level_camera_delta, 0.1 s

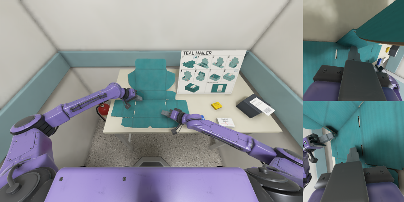R 81 592 321, -65 53 54, 65 76 4, 0. L -80 576 423, 62 74 27, 77 -64 -1, 0. Base. Head 0 55. Camera 611, 0 82 57, 100 0 0

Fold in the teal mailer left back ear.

R500514500497500497500 L506502507501499500500 B500500500
